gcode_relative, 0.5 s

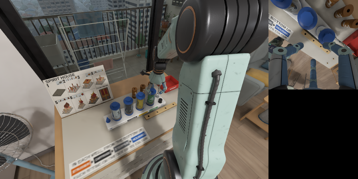R 345 -241 246, 1 -1 -100, 1 -100 1, 62, tips 0 -39 146, 34 19 146, -33 19 146. Base. Camera 35 160 749, 56 -43 -71, -61 -79 0

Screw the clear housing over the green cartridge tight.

G91 G1 X-44.9 Y30.3 Z21.0 A0.0 B0.0 C0.0 S62.5
